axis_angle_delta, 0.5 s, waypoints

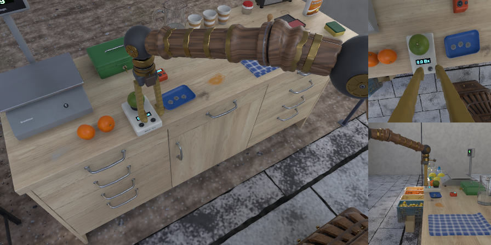R 908 596 82, 0 0 -100, -1 -100 0, 43. Camera 281 812 867, 53 -31 -79, -50 -87 0

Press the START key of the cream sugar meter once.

position: -0.2 -0.2 -1.2; rotation: 0.73 0.68 -0.07 0.1; gripper: 0.0
